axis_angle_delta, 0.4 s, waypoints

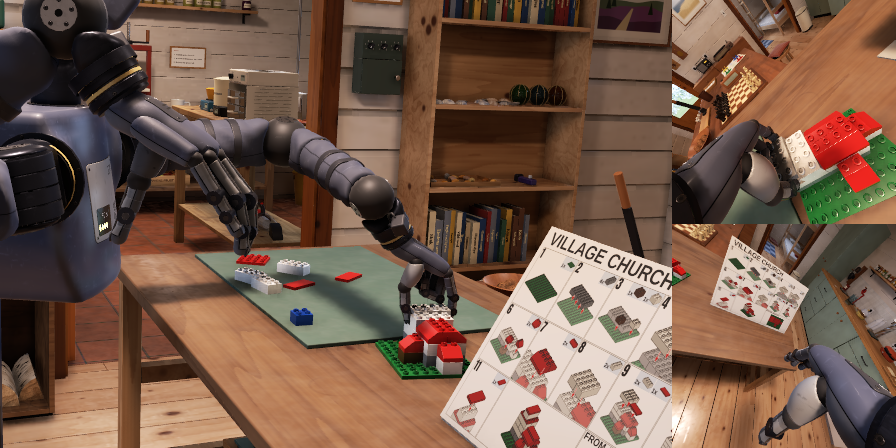R 329 -501 1109, 0 0 -100, 100 0 0, 96, tips 15 -12 123, 21 106 124, 4 106 125, -13 107 122, -28 104 102. L 623 139 856, -1 -2 -100, -97 -25 2, 34, tips 15 -18 124, 13 -89 126, 6 -45 63, -10 -43 56, -22 -42 51. Base. Camera 485 -1348 1295, -1 98 -19, 100 2 5

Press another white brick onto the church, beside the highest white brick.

right position: 0.2 0.0 -0.1; rotation: -0.15 0.99 -0.05 0.1
left position: 0.0 0.2 -0.5; rotation: 0.29 0.95 -0.08 0.8; gripper: 1.8; thumb: 0.5 -4.5 -1.7; index: 0.6 4.7 -1.1; middle: 0.0 0.0 -0.1; ring: 0.0 0.0 0.0; little: 0.1 0.1 0.1
base: 0.0 0.0 0.0
